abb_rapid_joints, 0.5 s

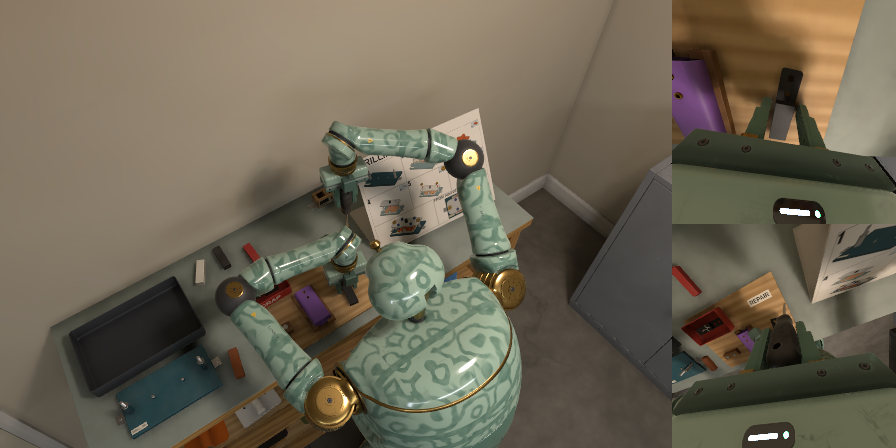R joints 149 17 -104 77 -92 123 -151, 512 -76 249, 0 1 -100, -24 -97 -1, 33. L joints 119 14 -94 113 -110 102 54, 410 4 25, 1 0 -100, -21 -98 -1, 36. Torso joints 189. Base. Camera -222 366 1269, 53 -29 -79, -55 -83 -6
T_ROB_R: MoveAbsJ [149.1,16.8,-104.2,76.6,-91.9,122.9,-150.9], vmax, fine, tool0;
T_ROB_R: g_MoveTo 33.0;
T_ROB_L: MoveAbsJ [119.5,14.4,-94.2,113.2,-110.1,101.8,54.0], vmax, fine, tool0;
T_ROB_L: g_MoveTo 35.6;
Set_torso [188.7];
Set_base [0.0,0.0,0.0];

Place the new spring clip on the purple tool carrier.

T_ROB_R: g_MoveTo 0.0;
T_ROB_L: MoveAbsJ [119.4,14.4,-94.2,113.1,-110.1,101.7,54.0], vmax, fine, tool0;
T_ROB_L: g_MoveTo 25.5;
